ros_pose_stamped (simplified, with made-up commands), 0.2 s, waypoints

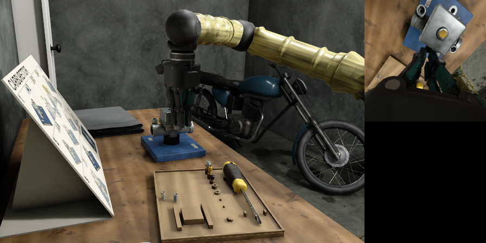R 683 -164 928, 1 1 -100, -87 -49 -1, 8. Camera 746 655 1164, -8 -96 -28, -100 8 1
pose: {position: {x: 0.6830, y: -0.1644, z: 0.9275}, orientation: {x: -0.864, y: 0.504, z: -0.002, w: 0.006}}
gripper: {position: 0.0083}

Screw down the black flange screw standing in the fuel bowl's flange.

pose: {position: {x: 0.6926, y: -0.1618, z: 0.9272}, orientation: {x: -0.728, y: 0.685, z: -0.003, w: 0.005}}
gripper: {position: 0.0001}
